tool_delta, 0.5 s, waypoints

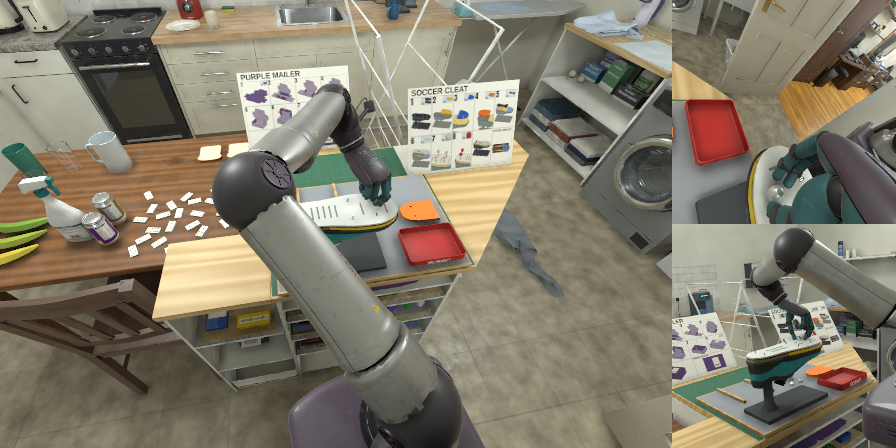R 89 523 544, 0 100 0, 76 0 -65, 21, tips 15 29 125, 24 65 125, 6 65 125, -10 40 66, -22 39 60. Base. Camera 754, 0 76 65, 100 0 0

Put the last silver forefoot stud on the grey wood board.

R500499502500499500489t500506500i500495500m500495500r500499499l500500499 B500499500
